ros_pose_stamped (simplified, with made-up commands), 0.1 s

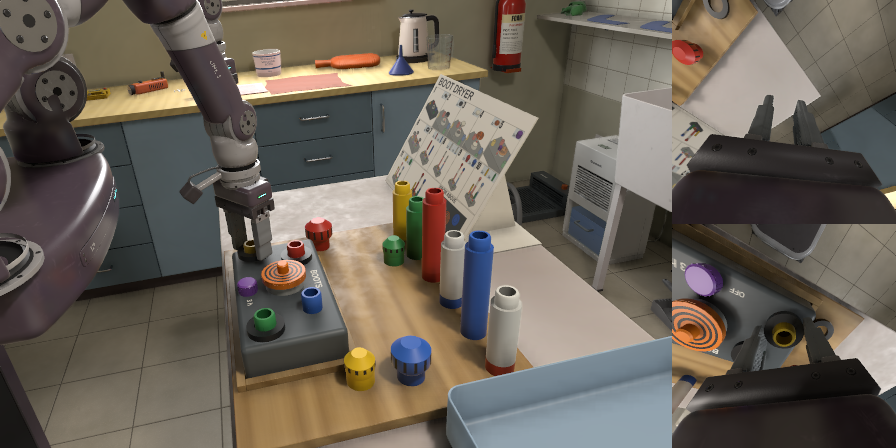R 338 106 101, 0 0 -100, -60 80 0, 53. L 319 399 252, 0 0 -100, -64 77 0, 30. Base. Camera 333 -693 538, 17 87 -46, 97 -23 -7
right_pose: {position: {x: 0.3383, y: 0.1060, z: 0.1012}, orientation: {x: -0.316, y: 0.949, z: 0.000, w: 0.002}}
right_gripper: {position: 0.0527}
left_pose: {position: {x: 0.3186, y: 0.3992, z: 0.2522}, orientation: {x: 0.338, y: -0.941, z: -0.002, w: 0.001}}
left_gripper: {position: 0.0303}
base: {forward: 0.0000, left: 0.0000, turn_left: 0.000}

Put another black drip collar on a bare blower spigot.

right_pose: {position: {x: 0.3383, y: 0.1059, z: 0.0958}, orientation: {x: -0.316, y: 0.949, z: 0.001, w: 0.002}}
right_gripper: {position: 0.0468}
left_pose: {position: {x: 0.3188, y: 0.3993, z: 0.2520}, orientation: {x: 0.338, y: -0.941, z: -0.002, w: 0.001}}
